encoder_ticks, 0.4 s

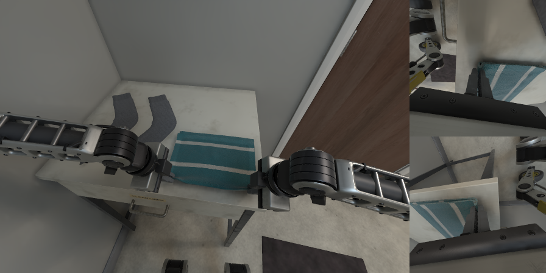R joints 41 51 -70 138 43 -82 173, 313 -118 152, 26 22 -94, -97 9 -24, 4. L joints 82 52 -110 132 55 -58 172, 336 118 152, 21 -26 -94, 97 -9 24, 4. Torso joints 412. Base. Head 3 49. Camera 118 4 587, 66 3 -75, 5 -100 0
2512,2628,1254,3613,2540,1114,4012,4,2981,2636,791,3547,2679,1389,4006,4,412,0,0,2048,2081,2602

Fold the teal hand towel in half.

2501,2625,1276,3624,2583,1092,4014,47,2957,2647,831,3557,2731,1358,3980,44,411,0,0,2048,2081,2602
